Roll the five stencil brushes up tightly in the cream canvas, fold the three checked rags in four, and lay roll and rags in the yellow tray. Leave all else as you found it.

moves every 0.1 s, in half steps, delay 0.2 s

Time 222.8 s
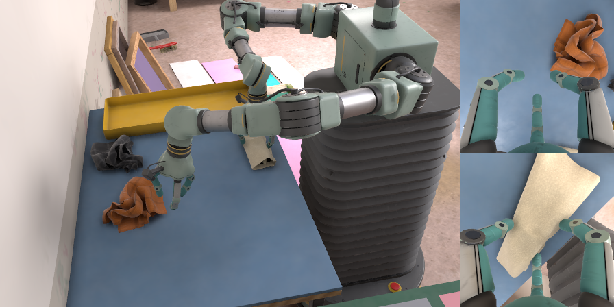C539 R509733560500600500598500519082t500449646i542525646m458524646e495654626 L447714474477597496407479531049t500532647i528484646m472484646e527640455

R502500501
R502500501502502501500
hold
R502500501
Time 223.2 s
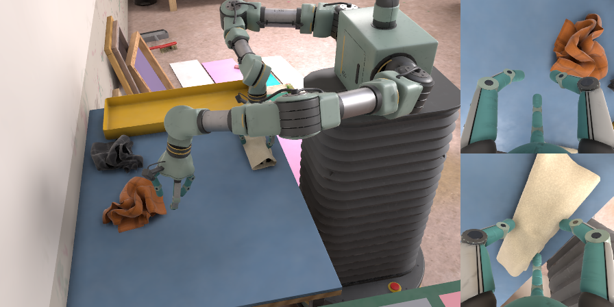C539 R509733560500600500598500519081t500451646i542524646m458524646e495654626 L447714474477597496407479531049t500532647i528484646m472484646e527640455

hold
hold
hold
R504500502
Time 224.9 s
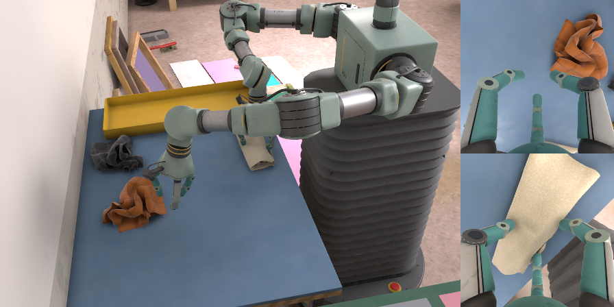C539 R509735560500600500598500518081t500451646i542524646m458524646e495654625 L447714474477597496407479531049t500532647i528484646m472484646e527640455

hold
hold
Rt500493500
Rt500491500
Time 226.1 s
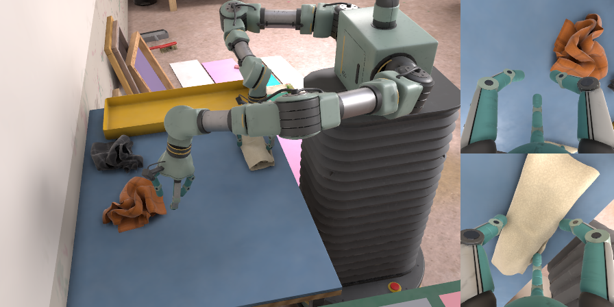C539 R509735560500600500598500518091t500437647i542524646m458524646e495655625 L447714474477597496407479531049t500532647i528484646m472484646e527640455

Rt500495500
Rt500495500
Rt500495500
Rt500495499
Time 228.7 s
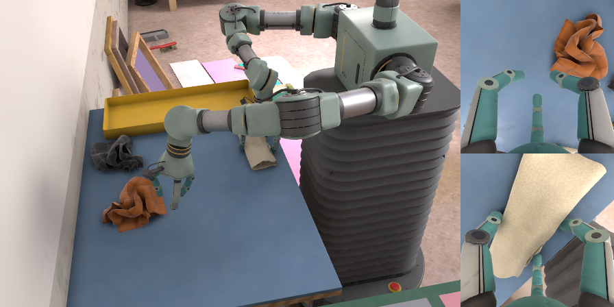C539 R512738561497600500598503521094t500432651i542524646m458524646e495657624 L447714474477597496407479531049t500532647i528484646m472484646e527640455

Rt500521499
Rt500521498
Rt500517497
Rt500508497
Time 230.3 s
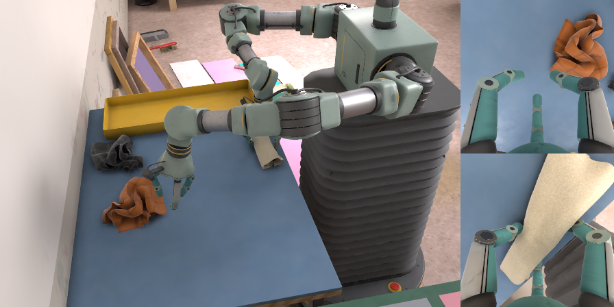C539 R512738561497600500598503521074t500465648i542526646m457526646e495657624 L447714474477597496407479531049t500532647i528484646m472484646e527640455

hold
hold
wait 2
Rt500486499i497496501m503497501
R504498502t500475498i505500501m495501501
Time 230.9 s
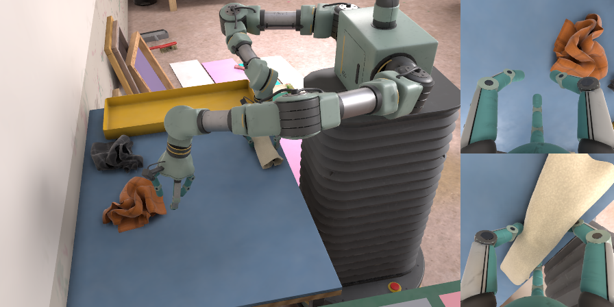C539 R512738561497600500598503521074t500466648i542526646m457526646e495657624 L447714474477597496407479531049t500532647i528484646m472484646e527640455

R504498500t500466496i513505500m488505500
R506498501t500483499i511506500
R506498501t500497500m493504499
R506498501499500497500t500504502m498501500
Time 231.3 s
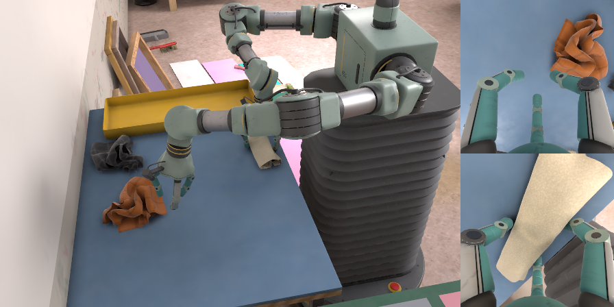C539 R512738561497600500598503521095t500441646i547526647m453527647e495657624 L447714474477597496407479531049t500532647i528484646m472484646e527640455

R506498501t500503501
R506498501
R507498504
hold
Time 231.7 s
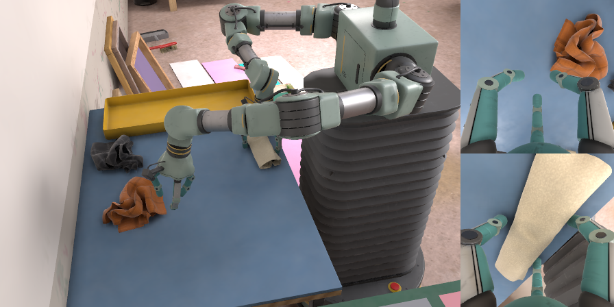C539 R513738561498600500598502521107t500438647i553530647m446530647e495657625 L447714474477597496407479531049t500532647i528484646m472484646e527640455

R505496503
hold
hold
hold
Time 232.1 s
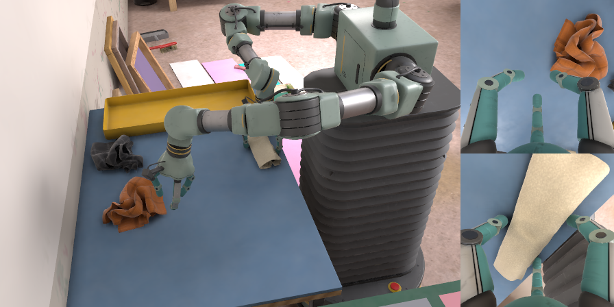C539 R514738561498600500598502521107t500439647i553530647m447530647e495657625 L447714474477597496407479531049t500532647i528484646m472484646e527640455

R502494501
R502488501
R502478501
R502472501
R503466499501500498500
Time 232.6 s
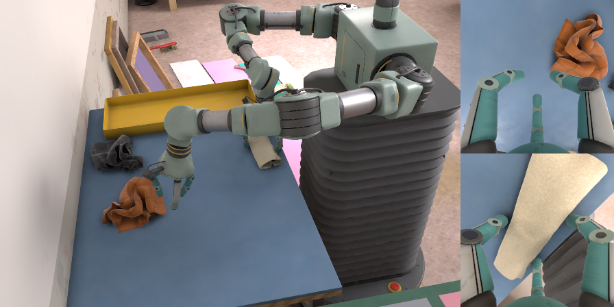C539 R514737561498600500598502521107t500439647i553530647m447530647e495657625 L447714474477597496407479531049t500532647i528484646m472484646e527640455

R503464499
R503462499
R502462501
R502466501
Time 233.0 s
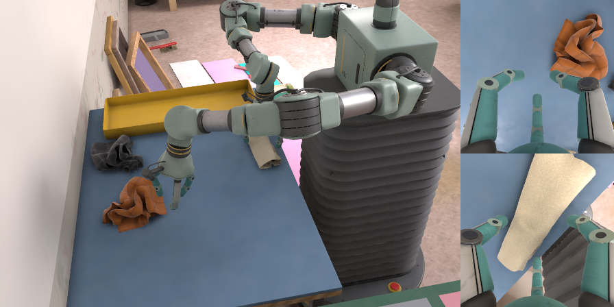C539 R514732561499600500598501521107t500439647i553530647m447530647e495653625 L447714474477597496407479531049t500532647i528484646m472484646e527640455

R502470501e503476504
R502476501e502480505
R502482501499500497500e503486504
Re502494501
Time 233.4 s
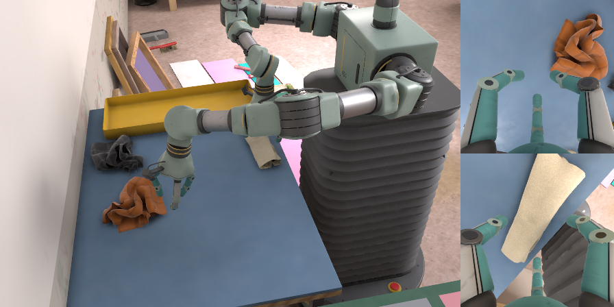C539 R514726561499600500598501521107t500439647i553530647m447530647e495649626 L447714474477597496407479531049t500532647i528484646m472484646e527640455

hold
hold
hold
R489496499499498502500t500504500i497499500m503499500
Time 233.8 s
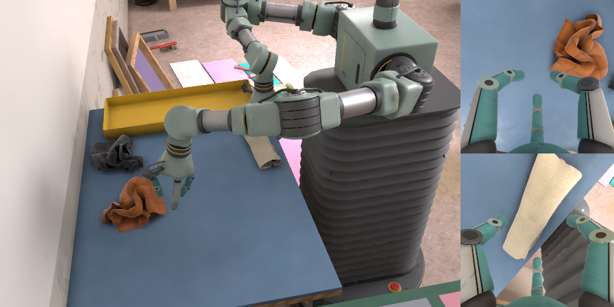C539 R514724561500600500598500521107t500439647i553530647m447530647e495646626 L447714474477597496407479531049t500532647i528484646m472484646e527640455

R474492497501496503500t500512500i490495500m510495500
R453488495500492504500
R438484493500490504500t500508500i490494500m510494500
R423482490499488506500t500504500i490494500m510494500
R413480489499488506500t500503500i490494500m510494500
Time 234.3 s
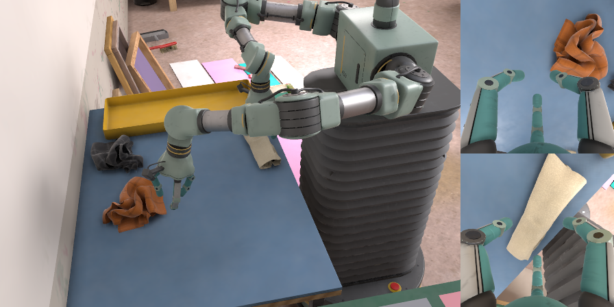C539 R510723560499600500597501524089t500448647i546527647m454527647e496645626 L447714474477597496407479531049t500532647i528484646m472484646e527640455

R408480488499486506500t500507500i490494500m510494500
R408478488499486506500t500512500i491495500m509494500
R409478487500486509500t500512500i495497500m505497500
R409478487500486509500t500502500i496498499m504498499
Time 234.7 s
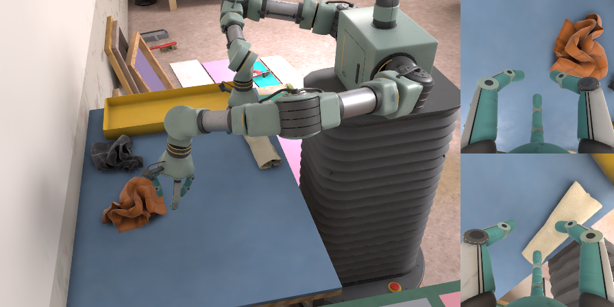C539 R495720558496600499595504531068t500454647i534520647m465520647e496642626 L447714475477597496407479531049t500532647i528484646m472484646e527640455

R409480487500486509500t500507498i488493496m512493496
R408480488501486507500t500503499i497498499m503498499
R408478488501486507500t500510498i490494497m510495497
R408478488501486507500t500501501i505503502m495503502
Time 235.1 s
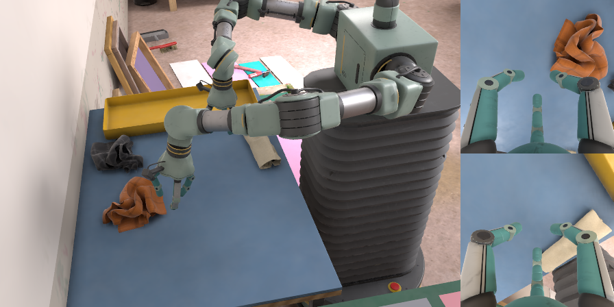C539 R478717556492600499592508539049t500464646i526515646m473515646e496640624 L447714474477597496407479531049t500532647i528484646m472484646e527640455

R419480490499488506500
R432484490499490506500
R449486493499492506500
R463490496500494504500
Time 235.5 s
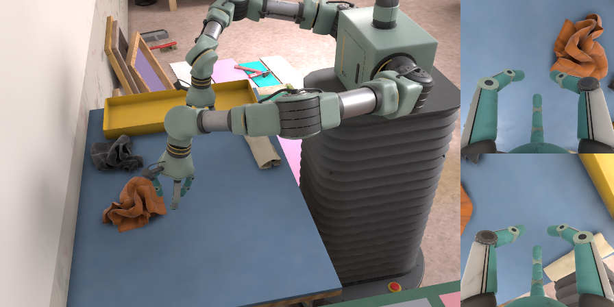C539 R461713554489599498588511547044t500469646i525515646m475515646e496639618 L447714474477597496407479531049t500532647i528484646m472484646e527640455

R479492500
R493496501
hold
hold
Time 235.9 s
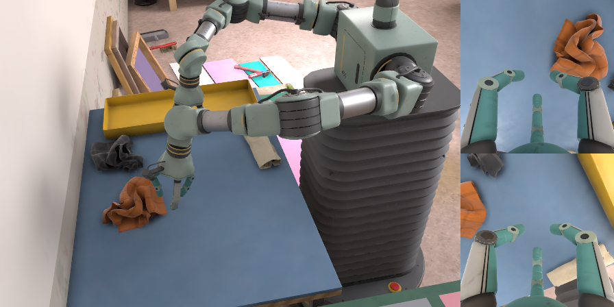C539 R453712553486599498585513550048t500468646i528516647m472516647e495640615 L447714474477597496407479531049t500532647i528484646m472484646e527640455

hold
L497502505
L489510508
L479518514
L473524517499500502500
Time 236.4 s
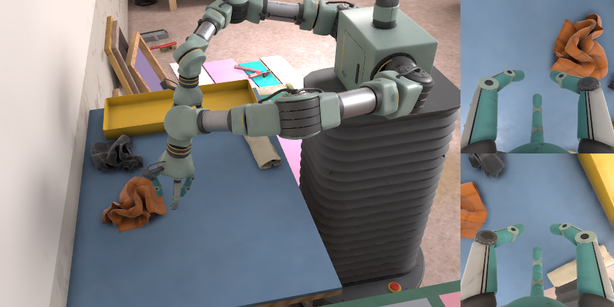C539 R453712552486599498585513550048t500468646i528516647m472516647e495640614 L447714474477597496407479530049t500532647i528484646m472484646e527640455

L466530520
L463536521
L462536523499500502500
L462538523500500504500
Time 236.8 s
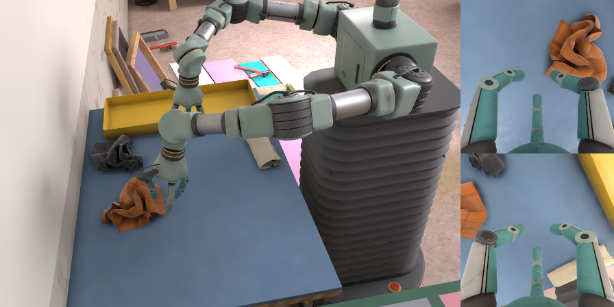C539 R453712552486599498585513550048t500468646i528516647m472516647e495640614 L442719477476597496407479531049t500532647i528484646m472484646e523644460

L463540521
L470544518
L482542513499500502500
L494540506
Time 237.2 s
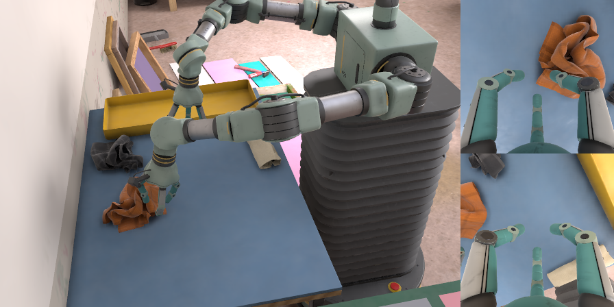C539 R453712552486599498585513550048t500468646i528516647m472516647e495640614 L435726481475597496408477531049t500532647i528484646m472484646e517652469

L502532501
L504524500
hold
hold
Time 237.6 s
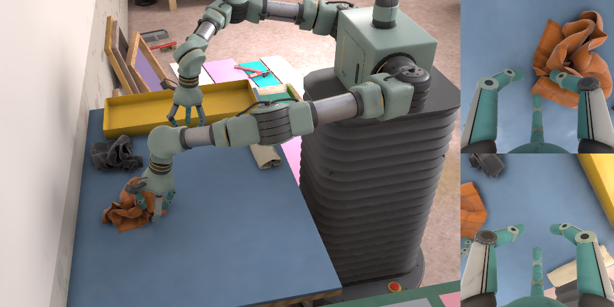C539 R453712553486599498585513550048t500468646i528516647m472516647e495640614 L432734482475597496408477531049t500532647i528484646m472484646e515660475

L506498501
hold
hold
hold
hold
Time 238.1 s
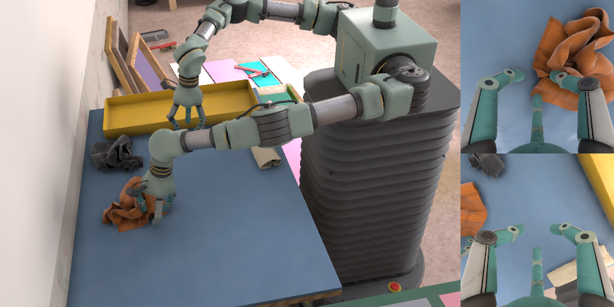C539 R453712553486599498585513550048t500468646i528516647m472516647e495640615 L431736482474597496408477531049t500532647i528484646m472484646e515661475

hold
L507496499
hold
L507496499
hold
L506496501
hold
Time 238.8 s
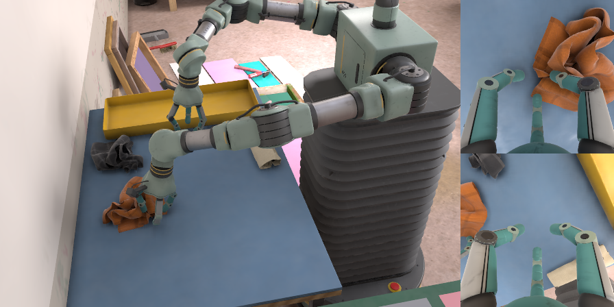C539 R453712552486599498585513550048t500468646i528516647m472516647e495640614 L432736482474597496408477531049t500532647i528484646m472484646e515661475

hold
L506498501
L504500500
L504502500
L504502502
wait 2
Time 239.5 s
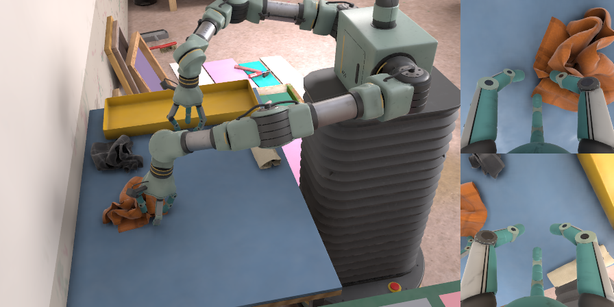C539 R453712552486599498585513550048t500468646i528516647m472516647e495640614 L432736482474597496408477531049t500532647i528484646m472484646e515661475

hold
L506498501
L511498501m499499501
L515500501501500498500
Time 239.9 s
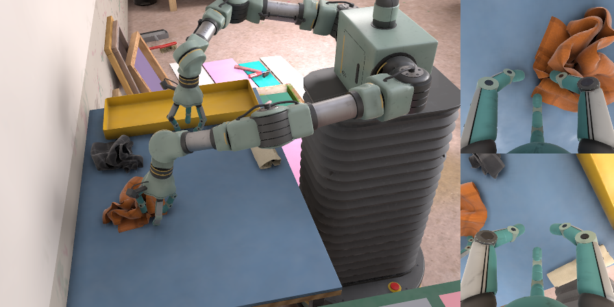C539 R453712553486599498585513550048t500468646i528516647m472516647e495640614 L432736482475597496408477531049t500532647i528484646m472484646e515661475

L522502501499500497500
L529502502500500496500
L536504501501500494500
L538504502501500494500m497497502
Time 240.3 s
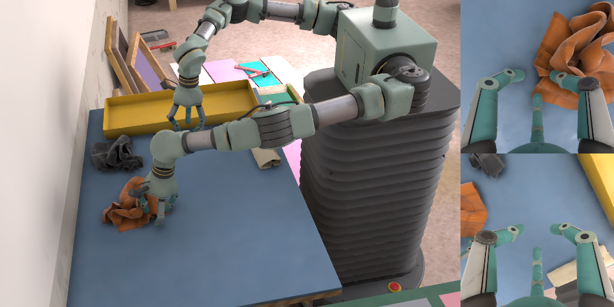C539 R453712553486599498585513550048t500468646i528516647m472516647e495640614 L434737482476597496407478531047t500532647i528484646m474486646e516660474

L540504502501500494500m496496502
L540506502499500493500m495495502
L540506502500500491500m495494502
L539506503m494493502
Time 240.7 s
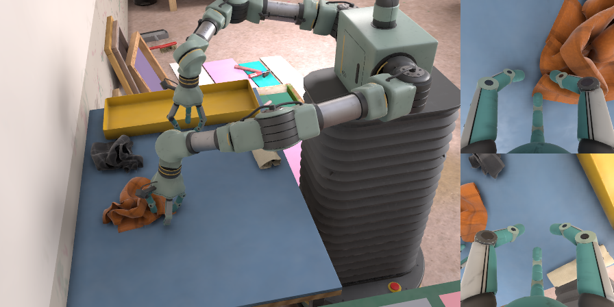C539 R453712553486599498585513550048t500468646i528516647m472516647e495640614 L440737482479598497407481531046t500532647i528484646m474487646e518658469

L539506503501500494500
L540506502501500494500m493492503
L542508503500500491500m492492503
L540508502500500491500m492491503
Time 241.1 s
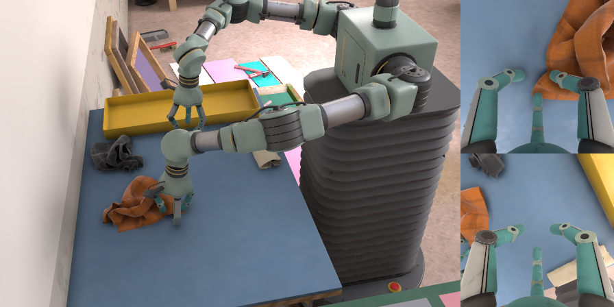C539 R453712553486599498585513550048t500468646i528516647m472516647e495640614 L446737483483599498406485530047t500532647i528484646m474486645e519656464

L538506502499502493500
L533506502501502494500m491491503
L527506501m491491503
L521506500499500497500
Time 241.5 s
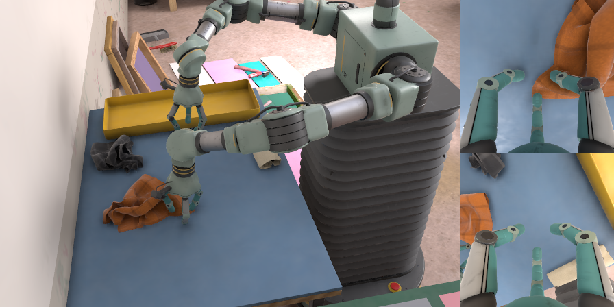C539 R453712553486599498585513550048t500468646i528516647m472516647e495640614 L452737483488599498405489531048t500532647i528484646m474485646e521654461

Lm492492503
L509506500m492492503
Lm492493503
hold
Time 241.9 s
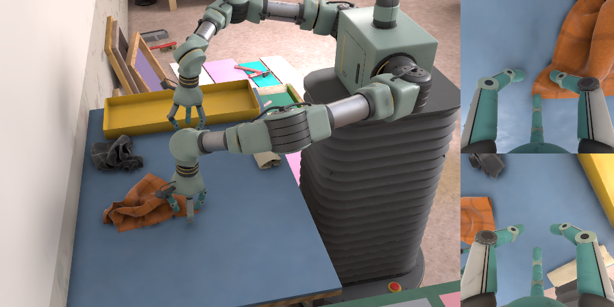C539 R453712553486599498585513550048t500468646i528516647m472516647e495640614 L455737483489599499405490531049t500532647i528484646m472483646e522653459

hold
L504506500499500497500
L504506500498500495500
L504506500500500491500m493494502
L504506500501500487500m494495502
L503506499501500487500
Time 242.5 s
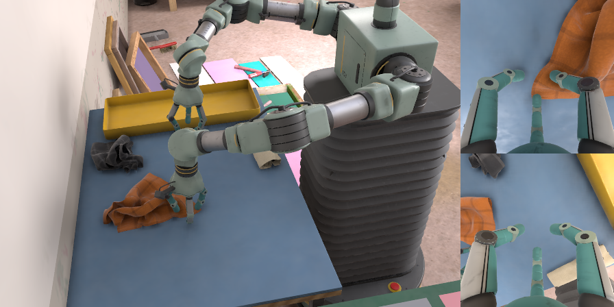C539 R453712552486599498585513550048t500468646i528516647m472516647e495640614 L455737483492600499405492530050t500532647i528484646m471482647e522653460

L502506501500500488500m495497502
L504504502499500493500
L504504500m497498501
Lm497499501
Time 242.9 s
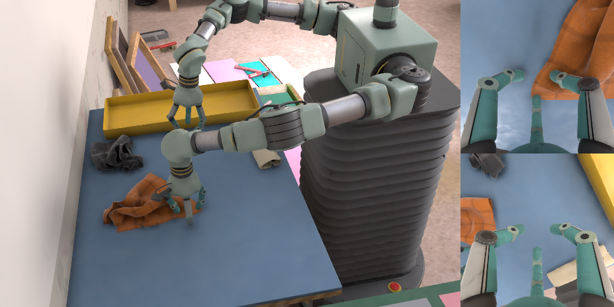C539 R453712552486599498585513550048t500468646i528516647m472516647e495640614 L455738483499600500405499530051t500532647i528484646m469481648e520654464

Lm498500501
Lm499500500
hold
L505502503t500495500i496502500m506504499
L507502504
L507502504t500495500i496502500
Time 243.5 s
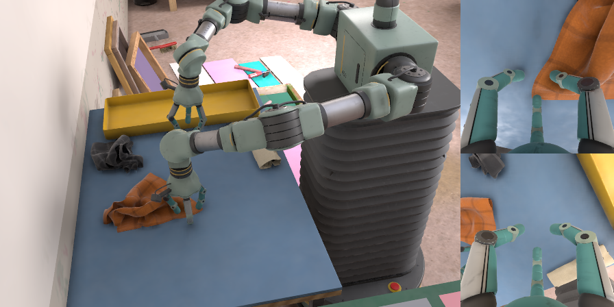C539 R453712553486599498585513550048t500468646i528516647m472516647e495640614 L455738483501600500405501530052t500532647i528484646m469481647e519655465

L507502504t500495500i496502500m505503500
L509502505t500495500i496502500m504503500
L509502505t500495500i496502500m504503500
L509502505t500496500i496502500m504503500
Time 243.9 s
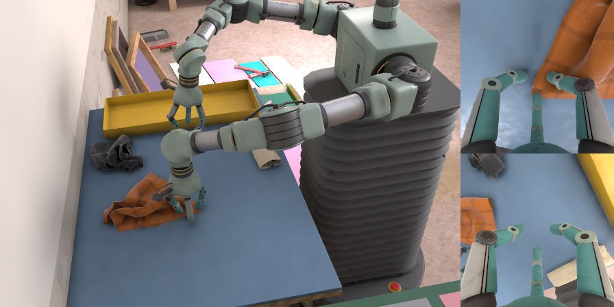C539 R453712553486599498585513550048t500468646i528516647m472516647e495640614 L456738484501600500405501530039t500526646i524486646m475485647e520655464

L509502505t500496500i496502500m504502500
L509502505t500496500i496502500m503502500
L511502506t500496500i496502500m503502500
L509502505t500496500i496502500m503502500
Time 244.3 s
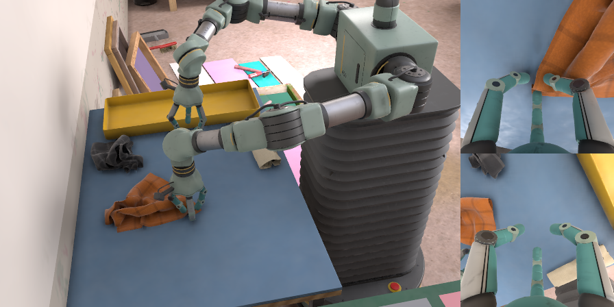C539 R453712553486599498585513550048t500468646i528516647m472516647e495640614 L457738485500600500405500530028t500520646i519489646m480488646e520654464

L509502505t500497501i496502500m503502501
L509502505t500497501i496502500m503502501
L511504506t500497501i496502501m503502501
L511504506t500496500i496503500m503502500
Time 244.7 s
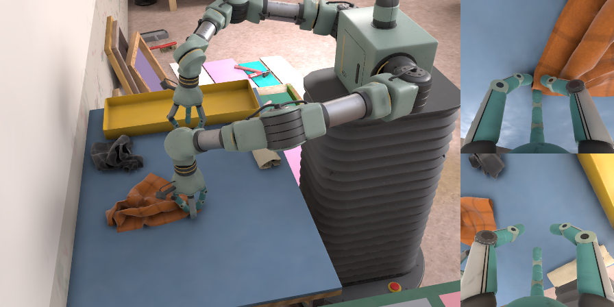C539 R453712552486599498585513550048t500468646i528516647m472516647e495640614 L458738485500600500405500530018t500515646i515491646m484490646e520654463

L511504506t500496500i496503500m504502500
L510504508t500496500i495503500m504502500
L510504508t500496500i495502500m504502500
L511504506t500495500i494503499m504503500
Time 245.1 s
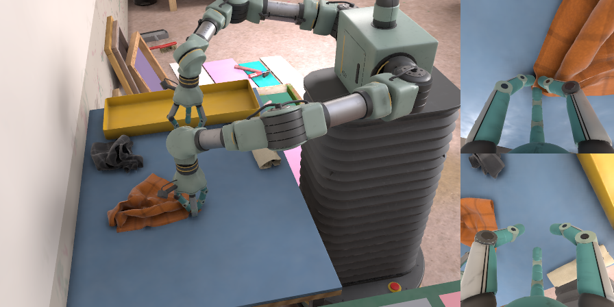C539 R453712552486599498585513550048t500468646i528516647m472516647e495640614 L459738486500600499405500530008t500510646i511494647m488493646e520653462

L509504505t500499499i495502499m501501499
Lt500492496i489505494m509506495
Lt500486493i482510489m517510490
Lt500481490i477512484m522513486
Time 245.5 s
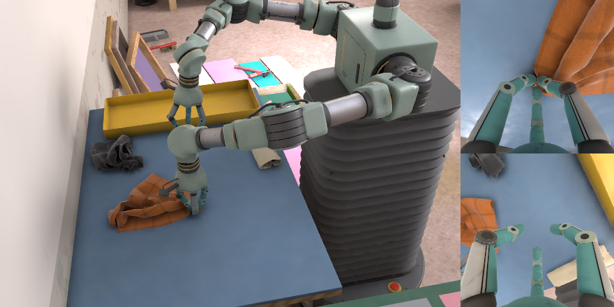C539 R453712553486599498585513550048t500468646i528516647m472516647e495640614 L459738487500600499405500530007t500509648i510495648m489493648e521653462

Lt500482490
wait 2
R503498504 L504494500
R503498506500498500500 L505484503
R506498510501498498500 L505470503
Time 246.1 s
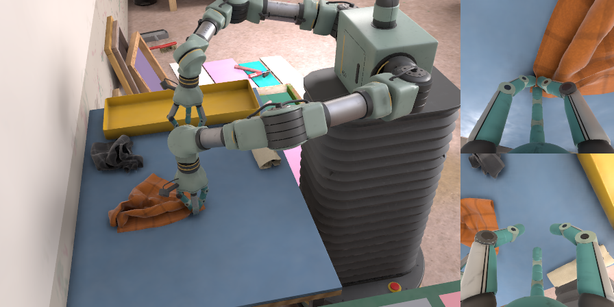C539 R453712552486599498585513550048t500468646i528516647m472516647e495640614 L460738487500600499405500530004t500508647i509495648m490494647e521653462

R510498515501498498500 L503456506
R513500518502496496500 L503444511
R515500522502496496500 L503440515
R514500524501496494500 L504438518
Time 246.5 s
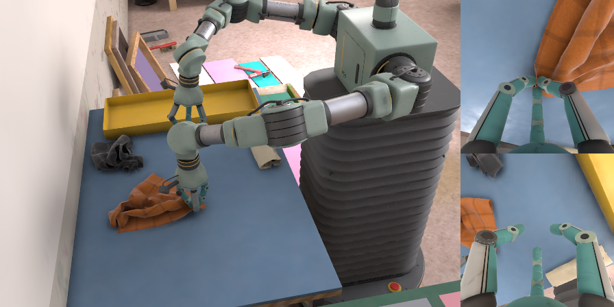C539 R453712554487599498585512551048t500468646i528516647m472516647e495639616 L460734488500600499405501530003t500508647i508494648m490495647e521650462

R514500524501496494500 L505440521
R514502524501496494500 L504440523
R516502525501496494500 L504442523501502498500
R516500525500496496500 L504440523
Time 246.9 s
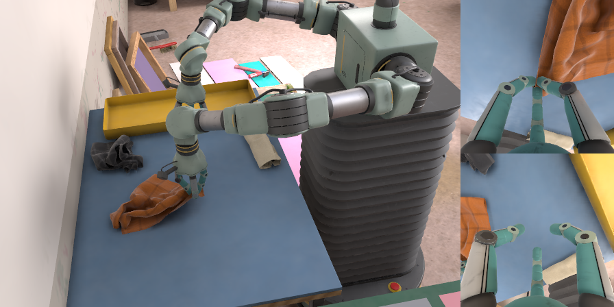C539 R455712558490600498584509554048t500468646i528516647m472516647e496639619 L460724490500600499405500530003t500508647i508494648m490495647e522643462

R514500524502494496500 L505440523
R514500521502494496500 L504440525502500501500
R513500518502496496500 L506442526
R510500515500498496500 L503444527
